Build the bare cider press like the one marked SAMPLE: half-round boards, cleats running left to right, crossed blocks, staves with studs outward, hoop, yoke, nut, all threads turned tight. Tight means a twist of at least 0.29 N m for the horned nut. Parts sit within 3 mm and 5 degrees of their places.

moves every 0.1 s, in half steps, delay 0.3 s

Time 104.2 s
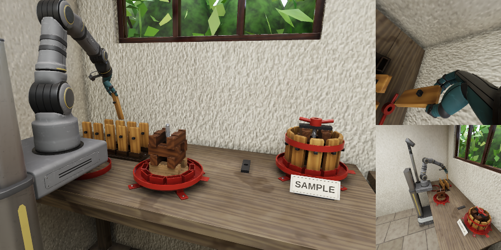C515 R409545562546587514451512587035t512515604i521566606m505560604e396469462

R620486412494594484500
R619498399494592487500
R618512392496590490500
R615526385499584493500
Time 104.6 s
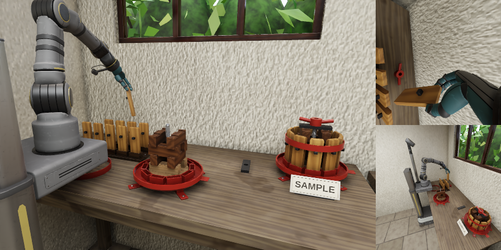C515 R428537551554582482507517598036t513515604i521566605m505561604e394468460

R609540382502578493500
R601554378506572495500
R595562378510566494500
R585570379516560494500
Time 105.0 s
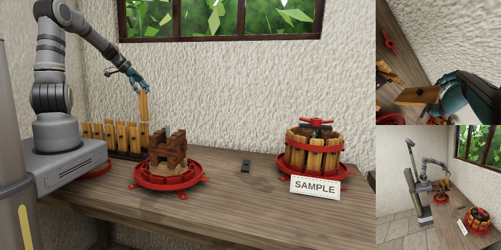C515 R450539530539579453562516577036t513515605i521566605m505561604e395468461

R577572378518554493500
R565570386519546491500
R554564395516536491500
R539550416513524494500
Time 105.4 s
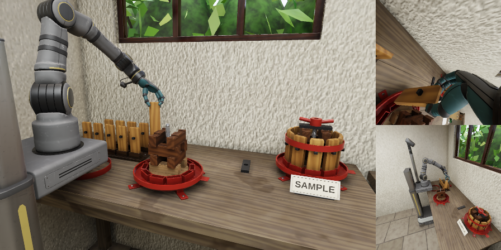C515 R466550508521582447587509548036t513515605i521566605m505561604e398468461

R526538438507514496500
R514522464504508499500
hold
Ri498488498m501501500
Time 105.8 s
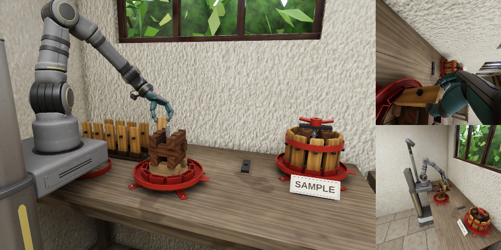C515 R475560491514586451596501529036t513515605i521566605m505561604e400469462

Rt501508499i498490499m501502501
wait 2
Ri498491499
hold
R503500500
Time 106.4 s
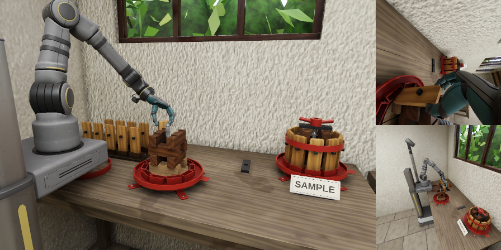C515 R476562488513587452596501527036t513515605i521566605m506562605e400469462

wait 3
R501492507504500499500
R498486513510504499500
R496486511517512501500
R496492501521520503500
R500504487518518503500
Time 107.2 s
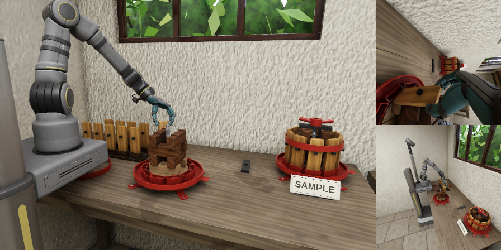C515 R476563488513587452596501527037t513515605i520566605m506562605e400469462

R503510479513512502500
R503510482
hold
hold
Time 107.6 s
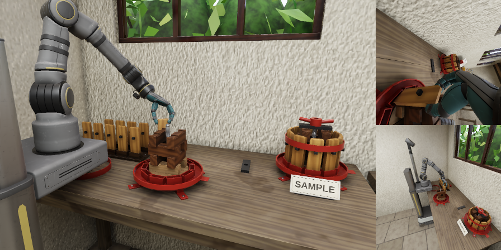C515 R475561489508592461598499518037t513515605i520566605m506562605e401468459

Rt501510498i499490498m500499499
Rt502512497i499489498m500498499
hold
R503502497503500500500t502513498m500499500
